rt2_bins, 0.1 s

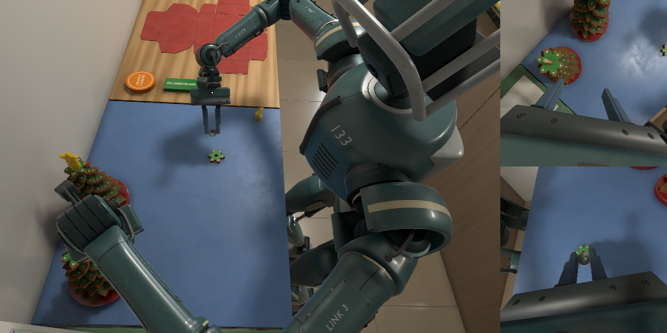R 380 -185 92, -8 69 -71, 99 13 0, 22. L 535 203 220, 18 -25 -95, -83 -55 -1, 72. Base. Camera 308 422 829, -5 -55 -84, -100 -1 6

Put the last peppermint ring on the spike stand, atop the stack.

0 139 145 136 128 128 118 219 111 120 121 122 123 132 88 128 128 128
